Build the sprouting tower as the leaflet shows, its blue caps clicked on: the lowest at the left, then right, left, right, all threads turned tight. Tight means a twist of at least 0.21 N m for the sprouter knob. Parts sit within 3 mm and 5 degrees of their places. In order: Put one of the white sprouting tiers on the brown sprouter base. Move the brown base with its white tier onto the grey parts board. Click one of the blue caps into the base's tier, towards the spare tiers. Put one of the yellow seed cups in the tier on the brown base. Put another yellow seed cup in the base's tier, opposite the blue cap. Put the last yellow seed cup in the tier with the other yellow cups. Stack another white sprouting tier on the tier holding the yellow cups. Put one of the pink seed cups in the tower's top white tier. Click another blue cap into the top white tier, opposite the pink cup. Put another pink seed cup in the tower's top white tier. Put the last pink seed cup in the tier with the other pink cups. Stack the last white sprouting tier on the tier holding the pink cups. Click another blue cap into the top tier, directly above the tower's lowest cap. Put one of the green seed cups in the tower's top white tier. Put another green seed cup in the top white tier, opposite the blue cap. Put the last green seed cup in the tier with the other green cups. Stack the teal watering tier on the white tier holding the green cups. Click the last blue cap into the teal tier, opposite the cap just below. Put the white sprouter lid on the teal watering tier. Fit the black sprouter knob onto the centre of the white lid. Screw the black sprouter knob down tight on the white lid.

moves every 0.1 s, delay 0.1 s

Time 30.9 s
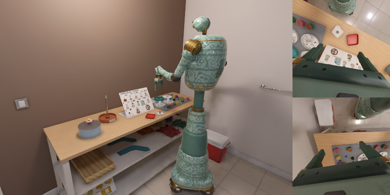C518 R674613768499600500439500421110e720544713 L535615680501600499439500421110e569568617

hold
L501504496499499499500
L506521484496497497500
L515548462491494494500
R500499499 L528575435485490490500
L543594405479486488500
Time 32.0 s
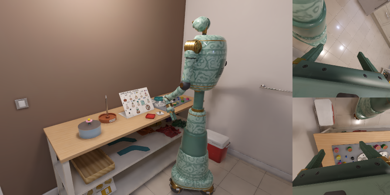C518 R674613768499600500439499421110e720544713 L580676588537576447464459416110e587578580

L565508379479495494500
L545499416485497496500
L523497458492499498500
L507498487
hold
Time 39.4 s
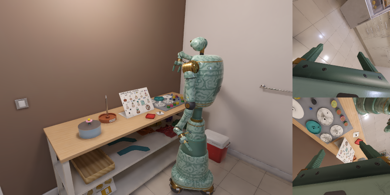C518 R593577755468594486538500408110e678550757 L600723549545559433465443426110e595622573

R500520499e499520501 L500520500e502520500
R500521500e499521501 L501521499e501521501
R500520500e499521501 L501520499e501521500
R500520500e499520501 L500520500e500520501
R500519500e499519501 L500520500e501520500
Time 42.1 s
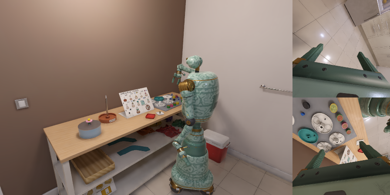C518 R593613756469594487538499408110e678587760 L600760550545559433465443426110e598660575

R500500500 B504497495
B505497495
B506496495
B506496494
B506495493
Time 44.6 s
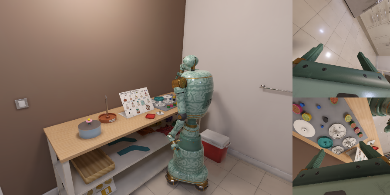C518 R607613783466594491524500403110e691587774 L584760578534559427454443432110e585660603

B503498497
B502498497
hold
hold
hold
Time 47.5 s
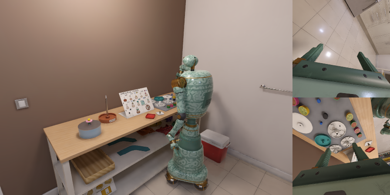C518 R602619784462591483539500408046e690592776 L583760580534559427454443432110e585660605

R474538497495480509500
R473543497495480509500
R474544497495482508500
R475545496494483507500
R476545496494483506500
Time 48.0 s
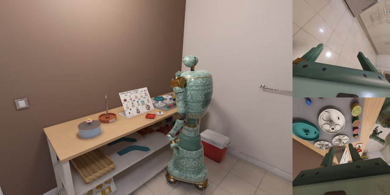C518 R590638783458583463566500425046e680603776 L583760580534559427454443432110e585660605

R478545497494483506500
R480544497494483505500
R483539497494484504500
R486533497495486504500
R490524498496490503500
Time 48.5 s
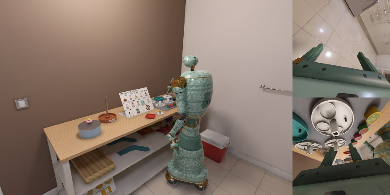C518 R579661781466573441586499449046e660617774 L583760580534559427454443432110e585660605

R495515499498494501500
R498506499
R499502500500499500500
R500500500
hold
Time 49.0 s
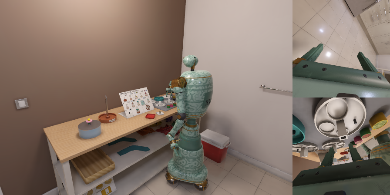C518 R577667781469570436590500456046e650619771 L583760580534559427454443432110e585660605

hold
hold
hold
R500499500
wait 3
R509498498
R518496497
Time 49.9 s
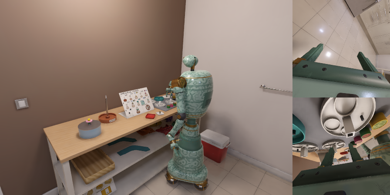C518 R578666781469571436590500456046e652619772 L583760580534559427454443432110e585660605

R522498497
R519501498
R511502498500500500500
R504500499
hold
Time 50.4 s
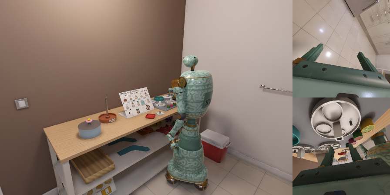C518 R586666780469571437590500456046e661620772 L583760580534559427454443432110e585660605

hold
R500508500
R500516501
R501522501
R501523500
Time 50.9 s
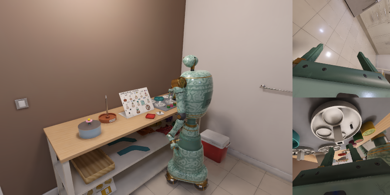C518 R586671780469571436590500456046e660621771 L583760580534559427454443432110e585660605

R500520500
R500516500
R500509500
hold
hold
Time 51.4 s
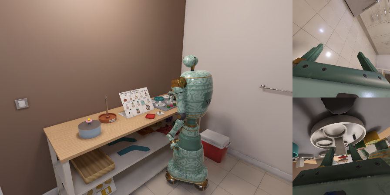C518 R586679780469571436590500456046e656625769 L583760580534559427454443432110e585660605

hold
R500499500500500500460
R500499500500500500460
R500499500500500500468
hold
R500493500500501500500
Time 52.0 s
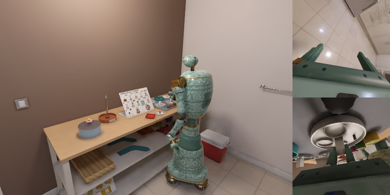C518 R586679780469571436590500456023e656625769 L583760580534559427454443432110e585660605

R500483501500502500500
R500470505500506500500
R499458510500513500500
R499450516500519501500
R500446520500523501500
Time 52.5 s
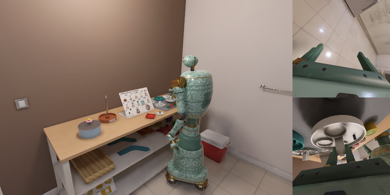C518 R585665783461571442583500444024e667619772 L583760580534559427454443432110e585660605

R502444522499525500500
R503444522499526500500
R506446521500527501500
R509450518500527501500
R514457513500526500500e535473498
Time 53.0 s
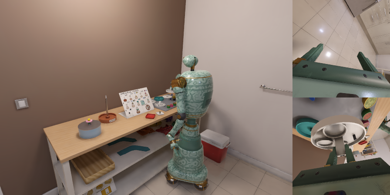C518 R588636795438571466548500412024e684607774 L583760580534559427454443432110e585660605

R517465506500525500500
R517475499500521500500
R516486494500515500500
R511493495500509500500
hold
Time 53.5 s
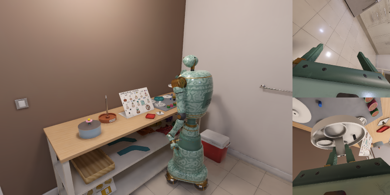C518 R595623796430571491513500401024e698597771 L583760580534559427454443432110e585660605

hold
R500500500
hold
B499502502
B497507509
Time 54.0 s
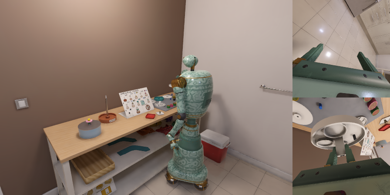C518 R596622795430571493511500401024e700596770 L583760580534559427454443432110e585660605

B495514518
R498498497500501500500 B492522528
R498498497 B488529537
B485535544
B483540550
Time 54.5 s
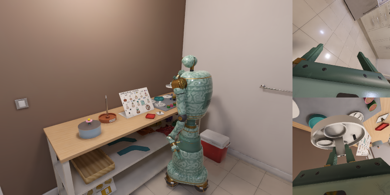C518 R578622781431571486519500402024e681596765 L585760566541559430460443428110e586660588

B482543555
B481545558
B481546559
B480546559
B481544556
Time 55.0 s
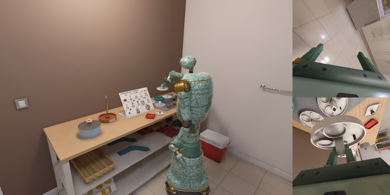C518 R544622745435571472539500408024e647596750 L595760535554559440476443421110e591660556

B483541552
B485536547
B487530539
B490524531
B493518522
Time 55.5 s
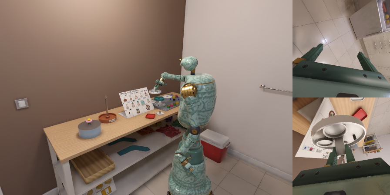C518 R522622709441571462554500416024e624596734 L609760512564560451490443418110e600660533

B496510513
B500504506
B505503509
B511507518
B517511529
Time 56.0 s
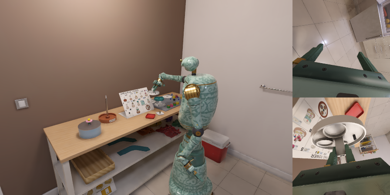C518 R516622701443571458558500419024e615596731 L612759508566560454494443418110e601660529

B522515538
B526519547
B529522553
B532523558
B533524560
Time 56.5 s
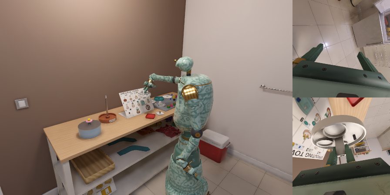C518 R484622677450571450571500429024e575596723 L610760503572559465507443418110e596660522

B534525562
B533524560
B531523557
B528521552
B526518546
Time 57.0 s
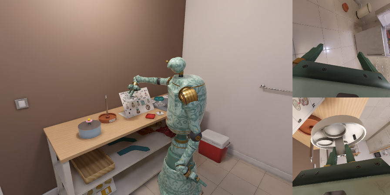C518 R448622638463571440585500447024e528596703 L610760496578559482525443422110e592660512

B521514538
B516511528
B510507518
hold
hold
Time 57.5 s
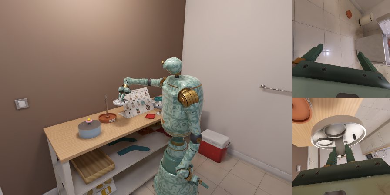C518 R434622617469571437590500456024e510596692 L611760492580559490533443425110e591660507

hold
R498496503500505500500 B500500501
R495492505500510500500
R492488510500515500500
R490486514500520500500
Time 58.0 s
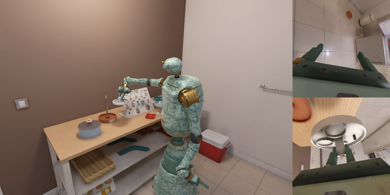C518 R433620618463571440585500448024e511594693 L611760493580559491534443425110e591660507

R487485518500523501500
R486486520500524501500
R485487522500525500500
R485487523500526500500
R484488525500527500500
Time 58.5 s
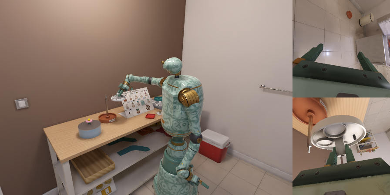C518 R427614627443571458559500420024e513591694 L611760493580559491534443425110e591660507

R484490526500528501500
R484491527500528501500
R485492528500528500500
R485494528500528500500
R485495528500529500500
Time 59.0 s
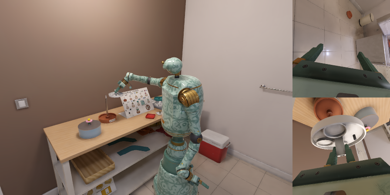C518 R418608643430571494508500400024e507592691 L611760493580559491534443425110e591660507

R487496527500529500500
R488497526501528500500
R489499525501527500500
R490501523500527500500
R492501520500525500500
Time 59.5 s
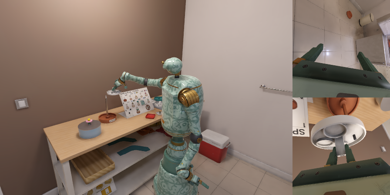C518 R411607657436571530458500409024e497594683 L611760493580559491534443425110e591660507

R494502517501522500500
R496503512501517500500
R498502508500512500500
R500501504500506500500
R501500501500502500500
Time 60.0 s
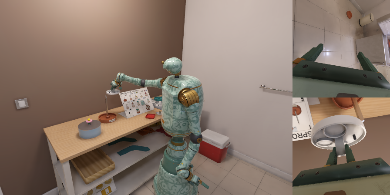C518 R408608664449571549431500428024e491595677 L611760493580559491534443425110e591660507

hold
hold
R491500492
R482500484
R476499478
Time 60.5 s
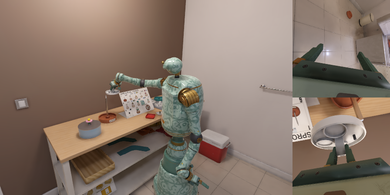C518 R404609661449571549430500428024e487595673 L611760493580559491534443425110e591660507

R474499476500499500500
R473499476
R474502478
R483514485
R492527492
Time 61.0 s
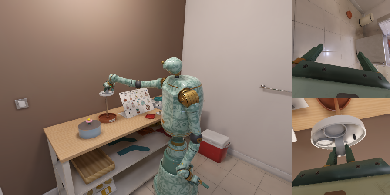C518 R392610651449571549431500428024e479594660 L611760493580559491534443425110e591660507

R498532498e503510502
R500530500
R501531500
R501535499
R501538499
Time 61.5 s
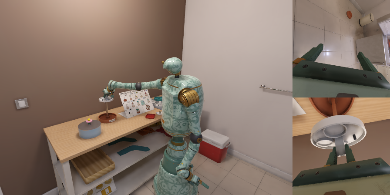C518 R391628650449571549431500428024e480601660 L611760493580559491534443425110e591660507

R501540499
R501542499
R501542499
R501541499
R501541499e501511495
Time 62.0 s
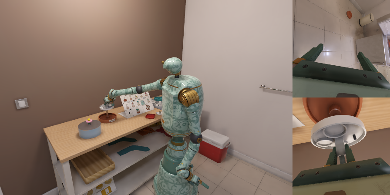C518 R391648650449570549431500428024e482608659 L611760493580559491534443425110e591660507

R501541499
R501539499
R501532499
R501522499
R501511499
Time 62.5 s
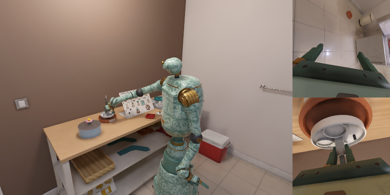C518 R391669650449570549431500428024e483616654 L611760493580559491534443425110e592660507

hold
R501501499
hold
R500500500500500500500
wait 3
R500500500500500500512
hold
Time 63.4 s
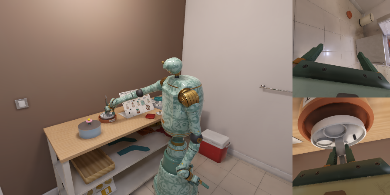C518 R391670650448570549431499428034e483616654 L611760493580559491534443425110e591660507

hold
hold
R501498500
R506496495500500499500
R512492490
R516483485499500499500
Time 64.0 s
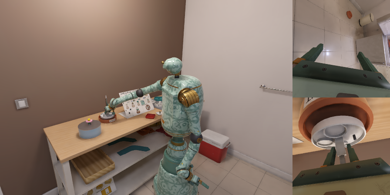C518 R392669649449571549431500428036e483616655 L611760493580559491534443425110e591660507

R518474484499500499500
R511462490498500497500
R501452500497500496524
R495446505496500495500e492475505
R493444507495501495500
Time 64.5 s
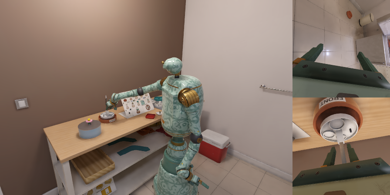C518 R397651644452575546431500427050e483610660 L611760493580559491534443425110e591660507

R492444508495501495500
R492445508495500494500
R493449508495500494500
R494455507495500495500
R495466506496500496500
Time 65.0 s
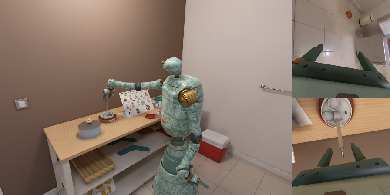C518 R394625648459583539431500428060e478599658 L611760493580559491534443425110e591660507

R496477505497500496500
R497487503
hold
hold
hold
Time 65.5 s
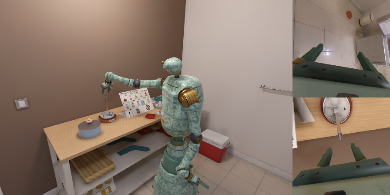C518 R392614650464586535431500427060e475592654 L611760493580559491534443425110e591660507

R501509500500503500500
R501519499500505500500
R500525499500506500500
R500527499500505500500
R500528499
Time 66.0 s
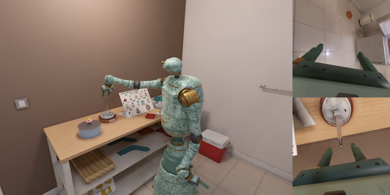C518 R392624650467587537426500433060e476596653 L611760493580559491534443425110e591660507

R501527500
R501524500
R501519500
R500510500e502501503
R500503500
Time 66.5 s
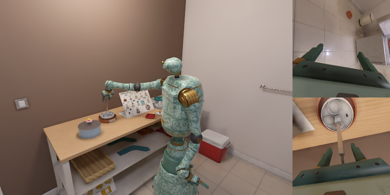C518 R392635650467587538425500433060e477600653 L611760493580559491534443425110e591660507

hold
hold
R501500500500500500460
R501500500500500500460
R500499500500500500460
R500499500500500500479
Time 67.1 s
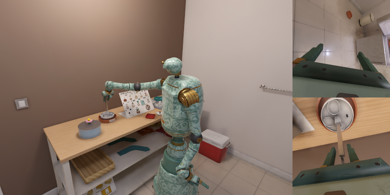C518 R392635649467586537426500433014e477600654 L611760493580559491534443425110e591660507

hold
hold
R501497500
R501490500
R502480499500500499500
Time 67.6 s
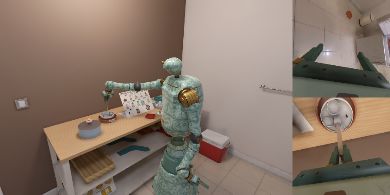C518 R392635649466587537426499433014e477600655 L611760493580559491534443425110e591660507

R508467495501497500500
R516457488501493501500
R521456483500491502500
R523451480499491502500
R524453480500490503500
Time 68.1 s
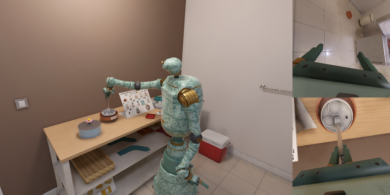C518 R397625646466588534432501427014e478597658 L611759493580559491534443425110e592660507

R525457481501490504500
R526461481501490504500
R527462481500491503500
R527463480500491502500
R528464479500490503500e506479512
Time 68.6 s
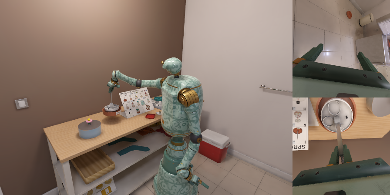C518 R410607636460588527446501416014e481590665 L611759493580559491534443425110e591660507

R528464479500490503500e508476514
R529465479500490503500e506475510
R529466479500491502500e506472508
R530466478500491502500e507471508
R531466477500490503500e506473506
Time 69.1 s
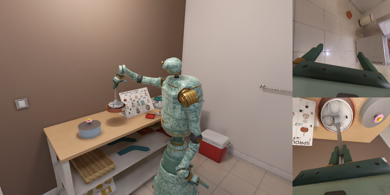C518 R424594626456588519462501408014e484577669 L611759493580559491534443425110e591660507

R531468477500489503500e508475506
R531469477500489503500e507474503
R532470477500489503500e508475504
R532472477500488502500e508476503
R530474478499488502500e507480502
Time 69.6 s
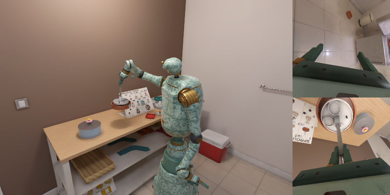C518 R437584615453587511479501402014e486567670 L611760493580559491534443425110e592660507

R525479482500490502500e504486500
R519484487500492503500e502491499
R511488492e502494501
Re501496500
R503491499e501497501
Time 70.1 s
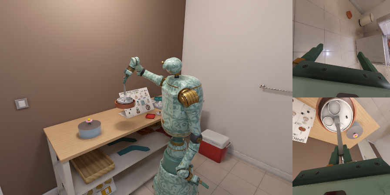C518 R448578607451587502495499400014e487562670 L611760493580559491534443425110e592660508

Re501496501
Re502497502
Re502497502
Re502497501
R503492500501500501500e502495501
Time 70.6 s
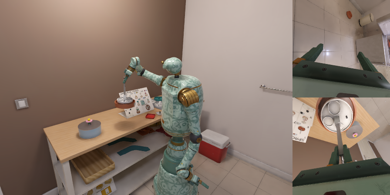C518 R448578607450587502495499400014e487562670 L611760493580559491534443425110e591660507

Re502497501
hold
B498499498
B493496491
B485491481
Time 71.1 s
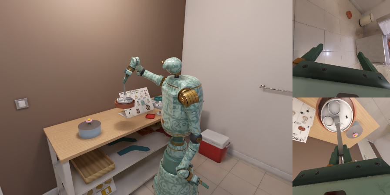C518 R448578608451587503494500400014e489562671 L611760493580559490533443425110e591660508

B477487471
B469483462
B464481455
B460479451
B457478448
